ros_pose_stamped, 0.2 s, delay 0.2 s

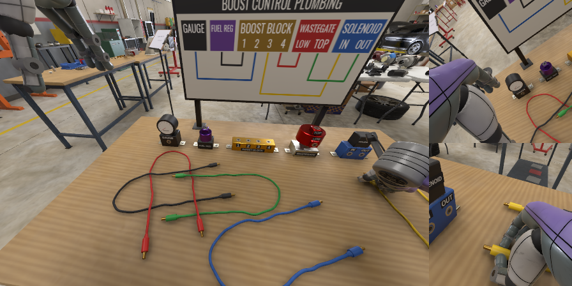R 522 -451 846, 40 1 -91, 1 -100 0, 0, tips 18 35 105, 19 57 107, 6 44 71, -10 40 62. L 405 233 1180, 0 0 -100, -100 0 0, 96, tips 15 12 123, 21 -106 124, 4 -106 125, -13 -107 122. Base. Camera 196 9 1229, 77 8 -63, 10 -100 0
right_pose: {position: {x: 0.5222, y: -0.4514, z: 0.8462}, orientation: {x: -0.978, y: -0.007, z: -0.207, w: 0.001}}
right_gripper: {position: 0.0005}
right_thumb: {thumb_x: 0.0176, thumb_y: 0.0349, thumb_z: 0.1053}
right_index: {index_x: 0.0185, index_y: 0.0571, index_z: 0.1069}
right_middle: {middle_x: 0.0062, middle_y: 0.0437, middle_z: 0.0705}
right_ring: {ring_x: -0.0099, ring_y: 0.0403, ring_z: 0.0625}
left_pose: {position: {x: 0.4047, y: 0.2326, z: 1.1799}, orientation: {x: -0.707, y: 0.707, z: 0.000, w: 0.000}}
left_gripper: {position: 0.0960}
left_thumb: {thumb_x: 0.0150, thumb_y: 0.0120, thumb_z: 0.1231}
left_index: {index_x: 0.0211, index_y: -0.1057, index_z: 0.1242}
left_middle: {middle_x: 0.0040, middle_y: -0.1062, middle_z: 0.1253}
left_ring: {ring_x: -0.0125, ring_y: -0.1069, ring_z: 0.1215}
base: {forward: 0.0000, left: 0.0000, turn_left: 0.000}

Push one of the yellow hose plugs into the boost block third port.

right_pose: {position: {x: 0.5227, y: -0.4513, z: 0.8484}, orientation: {x: -0.978, y: -0.007, z: -0.207, w: 0.001}}
right_thumb: {thumb_x: 0.0190, thumb_y: 0.0439, thumb_z: 0.1013}
right_index: {index_x: 0.0208, index_y: 0.0461, index_z: 0.1019}
right_middle: {middle_x: 0.0062, middle_y: 0.0437, middle_z: 0.0665}
right_ring: {ring_x: -0.0099, ring_y: 0.0408, ring_z: 0.0585}
